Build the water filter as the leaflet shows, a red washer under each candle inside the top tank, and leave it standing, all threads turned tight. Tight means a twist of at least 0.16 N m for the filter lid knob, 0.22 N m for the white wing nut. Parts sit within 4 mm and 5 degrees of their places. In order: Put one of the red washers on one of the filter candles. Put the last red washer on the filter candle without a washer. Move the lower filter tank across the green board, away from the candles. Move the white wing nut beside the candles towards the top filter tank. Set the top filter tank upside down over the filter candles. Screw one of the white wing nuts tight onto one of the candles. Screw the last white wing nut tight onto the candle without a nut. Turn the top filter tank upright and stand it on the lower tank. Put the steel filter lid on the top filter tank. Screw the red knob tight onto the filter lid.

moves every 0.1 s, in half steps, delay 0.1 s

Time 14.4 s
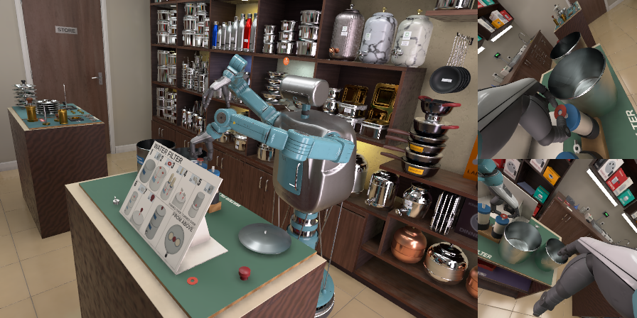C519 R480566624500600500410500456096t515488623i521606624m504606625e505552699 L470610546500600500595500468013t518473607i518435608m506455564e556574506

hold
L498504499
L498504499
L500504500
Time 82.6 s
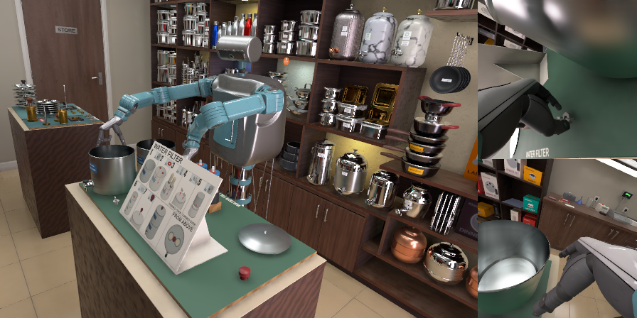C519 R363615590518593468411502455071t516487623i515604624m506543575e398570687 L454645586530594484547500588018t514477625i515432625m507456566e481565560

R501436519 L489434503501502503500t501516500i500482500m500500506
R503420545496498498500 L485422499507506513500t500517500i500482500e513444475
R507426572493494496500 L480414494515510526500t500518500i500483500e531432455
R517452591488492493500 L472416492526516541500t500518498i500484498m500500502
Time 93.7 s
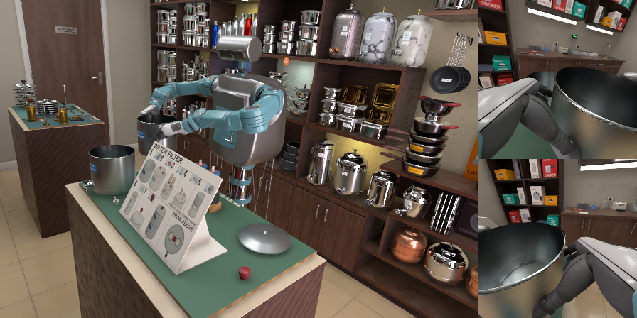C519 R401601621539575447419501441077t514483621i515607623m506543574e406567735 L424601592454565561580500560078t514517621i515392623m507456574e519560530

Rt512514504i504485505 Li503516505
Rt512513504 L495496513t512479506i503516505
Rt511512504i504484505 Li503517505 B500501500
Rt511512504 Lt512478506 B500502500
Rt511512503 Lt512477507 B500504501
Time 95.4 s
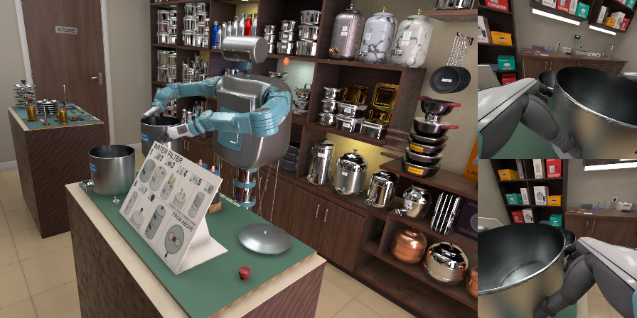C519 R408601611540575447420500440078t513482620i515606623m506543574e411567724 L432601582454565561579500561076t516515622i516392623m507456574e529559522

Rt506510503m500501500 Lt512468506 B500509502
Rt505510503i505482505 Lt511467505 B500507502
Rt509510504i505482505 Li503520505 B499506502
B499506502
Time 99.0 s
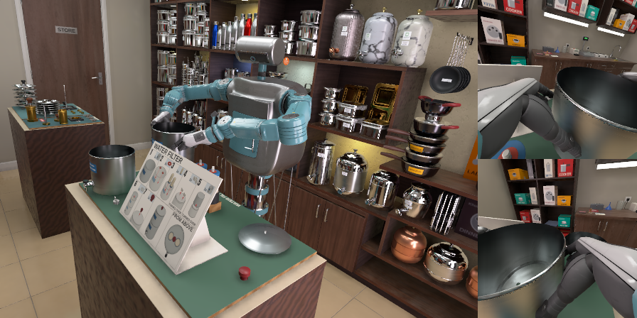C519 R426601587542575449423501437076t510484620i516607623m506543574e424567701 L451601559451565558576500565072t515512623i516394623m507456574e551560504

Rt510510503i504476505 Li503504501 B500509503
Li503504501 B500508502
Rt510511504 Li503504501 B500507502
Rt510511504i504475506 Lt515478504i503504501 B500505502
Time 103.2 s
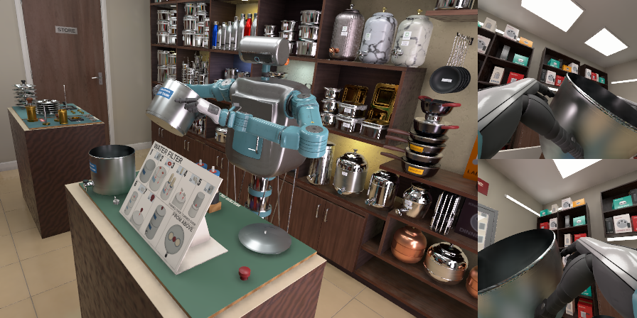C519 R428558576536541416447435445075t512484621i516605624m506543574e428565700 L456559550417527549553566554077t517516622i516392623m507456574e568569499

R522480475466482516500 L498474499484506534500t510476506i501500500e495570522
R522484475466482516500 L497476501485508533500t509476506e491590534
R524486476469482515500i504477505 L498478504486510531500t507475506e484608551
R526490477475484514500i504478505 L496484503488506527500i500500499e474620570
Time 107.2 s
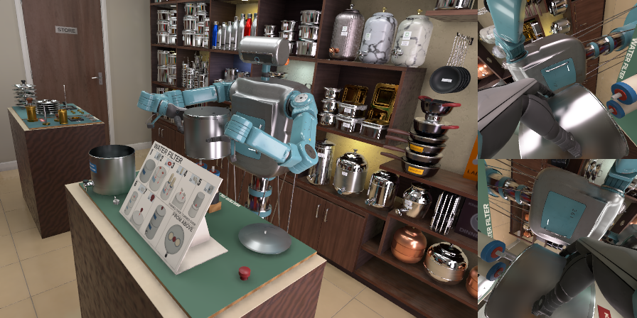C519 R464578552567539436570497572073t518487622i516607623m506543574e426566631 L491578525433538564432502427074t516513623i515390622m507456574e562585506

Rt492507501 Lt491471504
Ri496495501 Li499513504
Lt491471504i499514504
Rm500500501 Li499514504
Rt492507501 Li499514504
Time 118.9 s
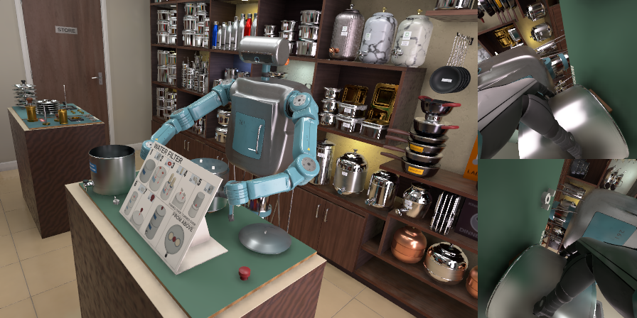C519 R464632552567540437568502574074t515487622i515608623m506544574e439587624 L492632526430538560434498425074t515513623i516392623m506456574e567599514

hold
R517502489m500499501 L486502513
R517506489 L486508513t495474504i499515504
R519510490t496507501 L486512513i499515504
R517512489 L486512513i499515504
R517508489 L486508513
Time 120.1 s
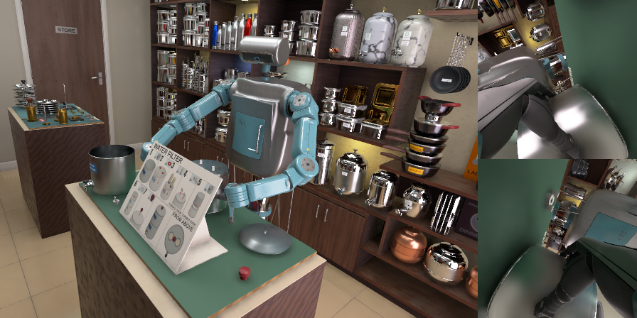C519 R464634552567540437568502574074t514487622i514608623m505544575e440587623 L492634526429537560434497425075t514514622i514392622m506456574e566600515

Rt499506502 Lt499472505i502515504
Ri501497501m501500500 Li502515504
Li502515504
Rt499508502m501500500
Rt499508501
Rt499507501i501497501 Lt500472505
Rt499507501
Ri501497501 Lt500473505
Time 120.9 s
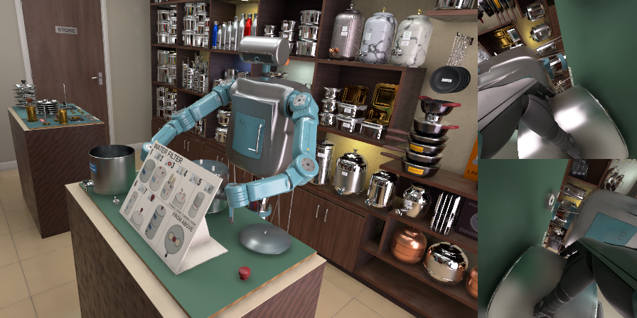C519 R464634552567540437568502574075t515486621i515608623m507544574e440587623 L492634526429537560434497425074t514514622i515392623m506456574e566600515

Rt499507502 Li501515504
Rm499499501
Rt500508502 Lt500474505
hold
Lt500474505
hold
Lt500475505
Rm500501501
Ri501497500 Li502514504
Rm501501501
Lt500476505
Li501514504
Ri500497500m500500501 Li501514504
Lt500476505i501514504
Li501514504
Lt500477505i501514504
hold
Rt499507501 Li501513504
hold
Rm499500501
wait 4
Li500513503
Rm501500501 Lt499478505
hold
hold
Rt498507501 Li501512503
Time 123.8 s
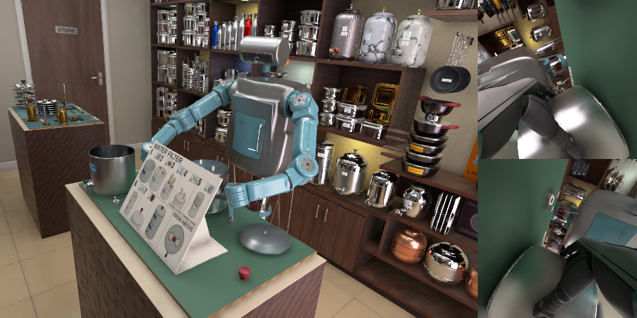C519 R464634552567539437567502574074t515487621i515608623m507544574e440587623 L492634526430537561434497425075t515514622i515392623m506456574e566600515

hold
R515502492 L488502510t499477505
R508498498504496502500 L496500503499500502500t500477505
R499496506508496506500 L509498491
R490492515512496511500i501497500 L522492480499498502500
R486468518510496510500i501499500 L525478479i501505501e526480485
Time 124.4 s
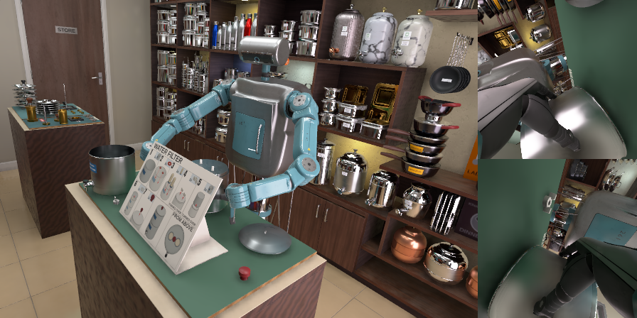C519 R463634553567544440567502575070t515489622i516605624m507544575e439586623 L494634524429537560434497425058t516502626i516401626m506456574e567599514

R488422514506498506500i500503499 L518456487t499495501i500498499e526474480
R493388510t501498502m500500499 L513440493t499510498i499490497
R494376515t501496501 L513432493t500517497i499488497
R493380526t502496500 L522434489t500516496
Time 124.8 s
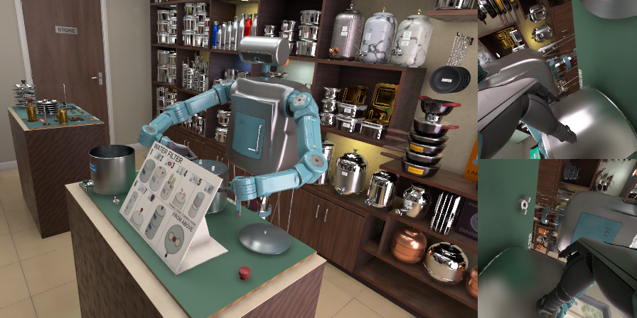C519 R461616556565549442566501575068t514491623i516604624m507544574e432580629 L497624522429537560435496424054t515498626i516403626m506456574e573595511

R488386544e460448549 L539438482501500498500t501510497
R486400552 L545446479
R488424548t500499500 L542458481
R492452532 L530474486i500499500
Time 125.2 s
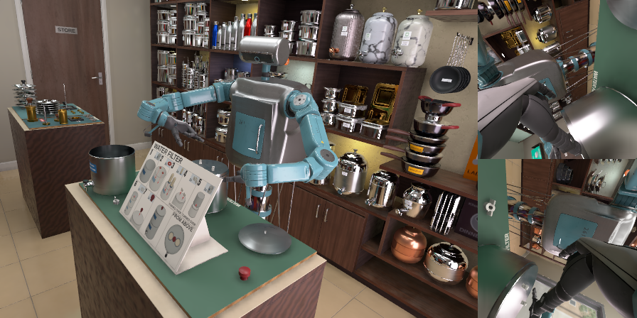C519 R459594565565549442566501575071t515488623i516604624m507544574e424569640 L505611518429538559435497424071t516511623i515395624m506456574e580590508

R495478513
R498494504 L504498497
R500500500
hold
hold
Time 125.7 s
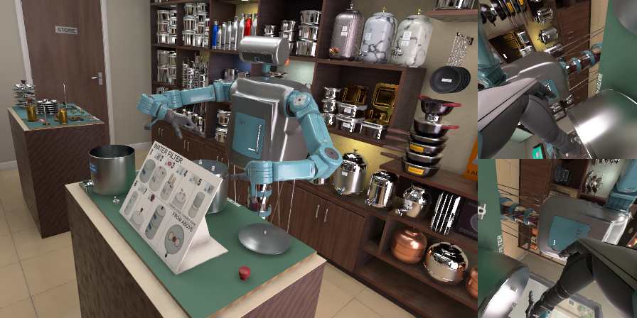C519 R458589568566549442566501575071t515488623i516604624m507544574e422567644 L508609517429537560435497424071t516512623i515395624m506456574e583588507

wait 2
B500501500
B500510500
B500525499
B500538498
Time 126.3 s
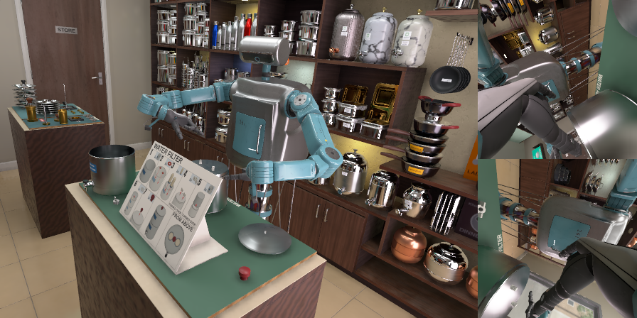C519 R459589566566548442566501575071t515488623i516604624m507544574e423567642 L509609515429538560435497424071t516512623i515395624m506456574e584588506

B499542498
B499536498
B500521499
hold
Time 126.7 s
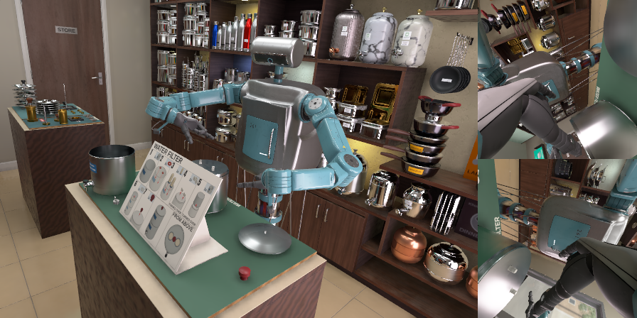C519 R471589553565549442566501575071t515488623i516604624m507544574e434567631 L521609502429537560434497425071t516512623i515395624m506456574e595588493

hold
hold
hold
hold
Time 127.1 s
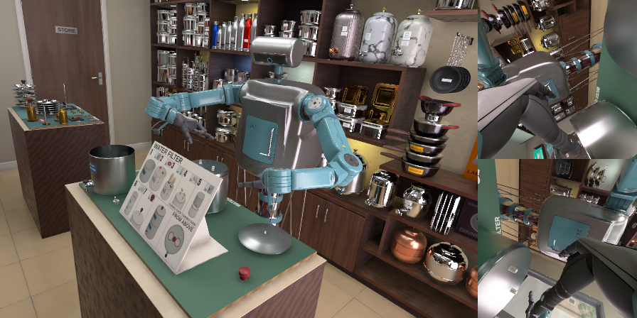C519 R470589554565549442566501575071t515488623i516604624m507544574e435567630 L520609502429537560434497425071t516512623i515395624m506456574e595588492

hold
hold
hold
hold
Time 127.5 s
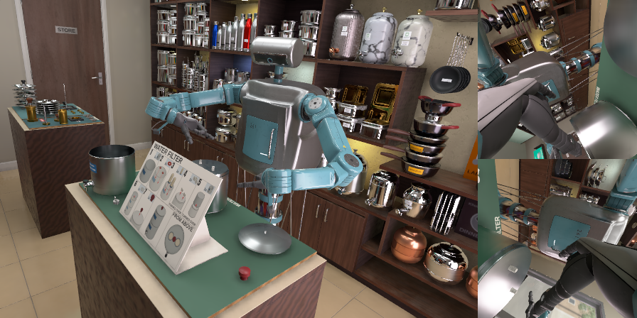C519 R470589554565549442566501575071t515488623i516604624m507544574e435567630 L520609502429537560434497425071t516512623i515395624m506456574e595588492

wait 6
R501502503i499498500
R507512517504504505500t500506501i499493501
R512524533511508513500t500511502i500488501
R512538550524516524500t500512501i500492500
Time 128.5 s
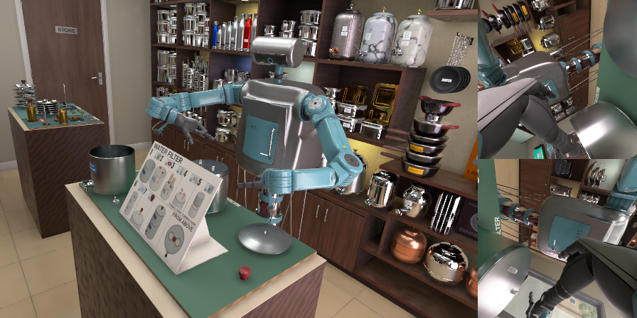C519 R471590555564550442567501574067t515489623i515599626m507544574e435567631 L520609502429537560434497425071t516512623i515395624m506456574e595588492

R512548558537522533500t500512500i500495499
R507554560544526537500t500510500i500493499
R500556552547528539500t500511500i500491500
R492558545549528535500t500511500i500490500
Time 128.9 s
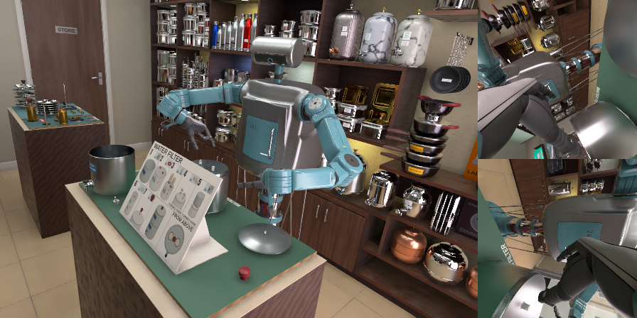C519 R472601567542575449577500564046t515505625i515588626m507544574e432564642 L520609502429537560434497425071t516512623i515395624m506456574e595588492

R486562540551528532500t500504500i500497500
R479566536552528530500t501517498i502484498m500500498
R471568532554526526500t500501500i500497500m499500500
R464576526551524523500t500502500i500496500m500500501
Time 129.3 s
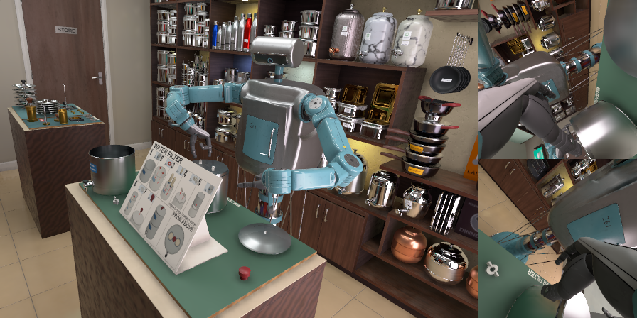C519 R468615576513596475588500547030t516516625i516577626m507544574e432560642 L520609502429537560434497425071t516512623i515395624m506456574e595588492

R458582519544522519500t499495500i499505500
R466574513530514511500
R476558510513506505500
R488534505
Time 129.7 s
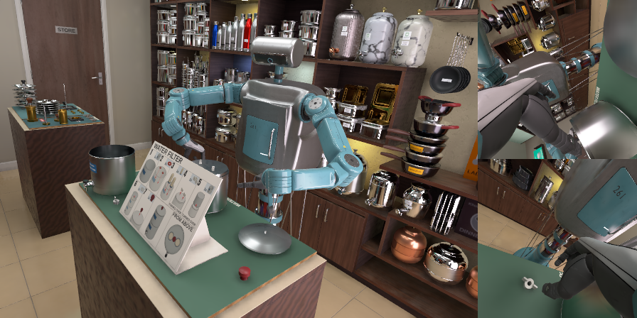C519 R460631582498600506594500533029t515516624i515576625m507544574e434564635 L520609502429537560434497425071t516512623i515395624m506456574e595588492

Ri500501500
hold
hold
hold
hold
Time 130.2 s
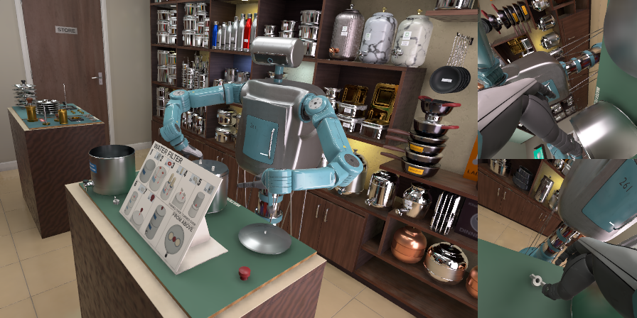C519 R459635583498600507595500532030t515516624i515578625m507544574e434566634 L520609502429537560434497425071t516512623i515395624m506456574e595588492

hold
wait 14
R499528502
R497556505
R496566507
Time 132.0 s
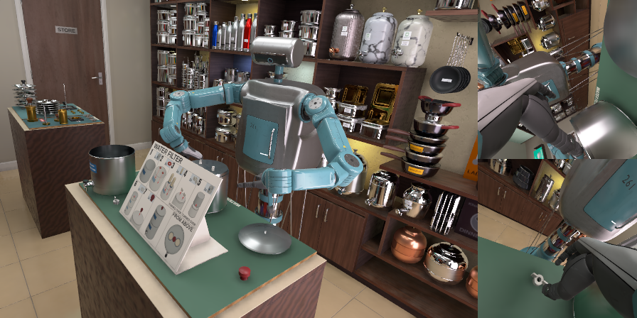C519 R459639583498600507595500532030t515516624i515578625m507544574e434567634 L520609502429537560434497425071t516512623i515395624m506456574e595588492

R497556505
R498540504
R499526502
hold
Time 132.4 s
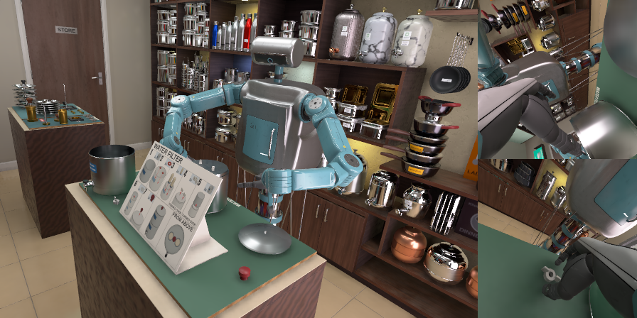C519 R458650584498600507595500532030t515516624i515578625m507544574e436573633 L520609502429537560434497425071t516512623i515395624m506456574e595588492

R500504500
R500500500
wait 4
Rt500501500i500499500
Rt500505500i500496500
hold
Rt500504500i500496500
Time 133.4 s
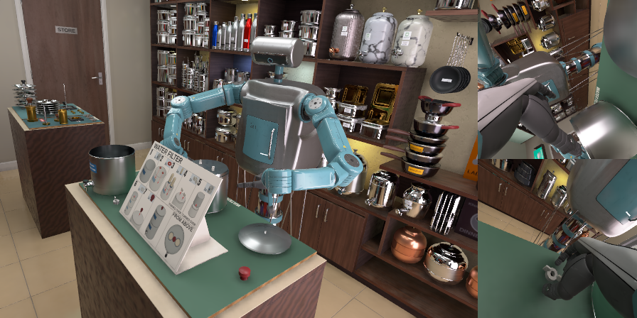C519 R458651584498600507595500532028t515517624i515576625m507544574e436574633 L520609502429537560434497425071t516512623i515395624m506456574e595588492

Rt500504500i500496500
Ri500496500
Rt500503500i500496500
Rt500504500i500496500
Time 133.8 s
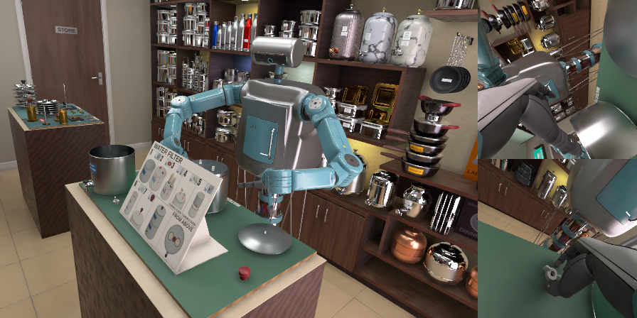C519 R458651584498600507595500532020t515522624i515571625m507544574e436574633 L520609502429537560434497425071t516512623i515395624m506456574e595588492

Ri500496500
Rt500504500i500496500
Rt500504500i500496500
Rt500504500i500496500
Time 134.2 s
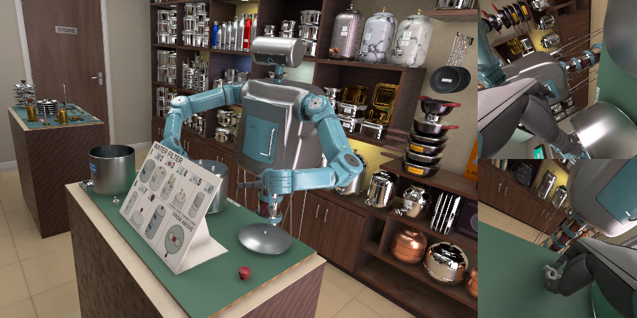C519 R458651584498600507595500532014t515526624i515567625m507544574e436574633 L520609502429537560434497425071t516512623i515395624m506456574e595588492

Rt500504500i500496500
Rt500502499i500498499
Rt501506498i501494498m500500498
Rt501510497i502490497m500500497
Rt501511497i502490497m500500497
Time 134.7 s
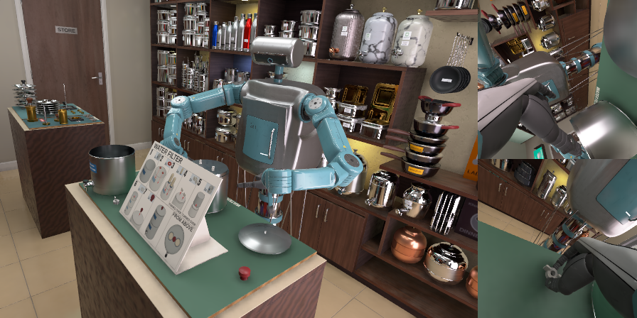C519 R458651584498600507595500532010t515528624i515564625m507544574e436574633 L520609502429537560434497425071t516512623i515395624m506456574e595588492

Ri501490497m500500497
Rt500507498i500493498m500500497
Rt500504499i500496499m500500497
Rm500500497
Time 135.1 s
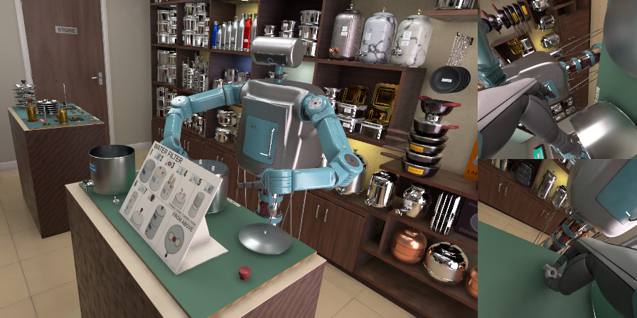C519 R458651584498600507595500532009t516529624i516563625m507544570e436574633 L520609502429537560434497425071t516512623i515395624m506456574e595588492

Rm500500497
Rm500500497
hold
hold
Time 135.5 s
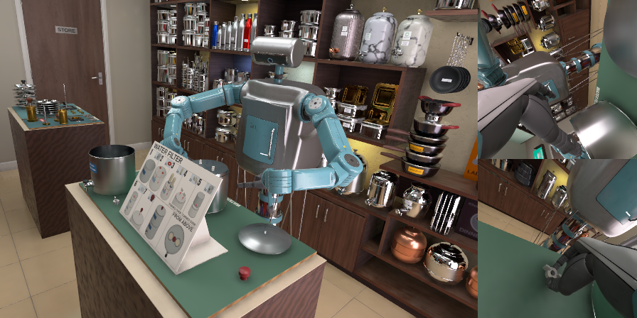C519 R458651584498600507595500532010t515529624i515563625m507544566e436574633 L520609502429537560434497425071t516512623i515395624m506456574e595588492

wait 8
R500492500
R500484500e496484500
R501476498
R504468497500496500500
